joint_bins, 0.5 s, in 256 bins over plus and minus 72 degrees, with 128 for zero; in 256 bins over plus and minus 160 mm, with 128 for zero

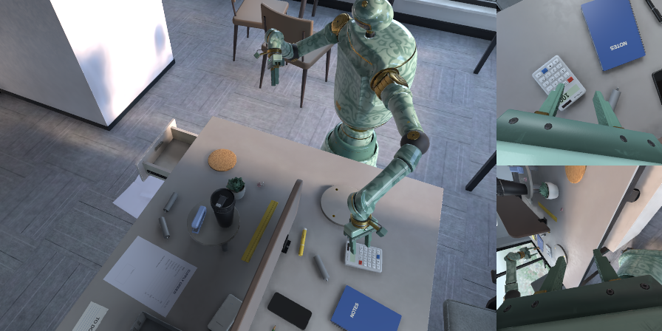R joints 50 28 -23 118 -140 113 23, 476 -85 998, 14 71 -69, 1 -69 -72, 50. L joints -51 100 37 61 -118 81 62, 385 755 880, -8 34 -94, 98 21 -1, 53. Torso joints 267. Base. Camera 903 1200 2053, -14 -61 -78, -97 23 -1

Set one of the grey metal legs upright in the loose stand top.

128 128 128 128 128 128 128 116 129 127 128 129 127 129 128 123 128 131 192 116
